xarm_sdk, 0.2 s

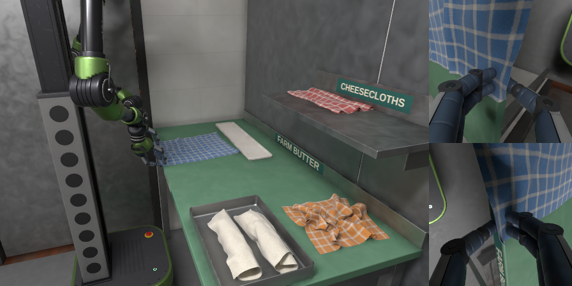R 232 -72 806, 62 0 -79, 79 0 62, 7, tips 0 -10 146, 12 15 148, -12 14 147. L 235 159 806, 62 0 -79, -79 -1 -62, 6, tips 0 10 146, 12 -14 148, -12 -14 147. Base. Camera 103 -1269 1393, 28 88 -39, 95 -31 -1
right.set_servo_cartesian([232.4, -72.4, 806.0, 141.9, 0.0, 90.0])
right.set_gripper_position(50)
right.move_thumb(0.0, -10.1, 145.9)
right.move_index(11.5, 14.6, 147.7)
right.move_middle(-11.5, 14.3, 147.2)
left.set_servo_cartesian([234.9, 159.4, 806.3, -141.8, -0.3, -89.8])
left.set_gripper_position(43)
left.move_thumb(0.0, 9.5, 145.5)
left.move_index(11.5, -13.9, 147.6)
left.move_middle(-11.5, -14.1, 147.5)
base.move(0.0, 0.0, 0.0)

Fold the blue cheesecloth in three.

right.set_servo_cartesian([230.8, -72.9, 806.0, 142.1, 0.0, 90.0])
right.set_gripper_position(0)
right.move_thumb(0.0, -4.0, 145.4)
right.move_index(11.5, 6.5, 146.7)
right.move_middle(-11.5, 7.8, 146.7)
left.set_servo_cartesian([232.2, 160.0, 805.5, -142.1, -0.2, -89.8])
left.set_gripper_position(0)
left.move_thumb(0.0, 4.6, 145.5)
left.move_index(11.5, -8.5, 146.5)
left.move_middle(-11.5, -8.6, 146.3)
base.move(0.0, -0.1, 0.0)
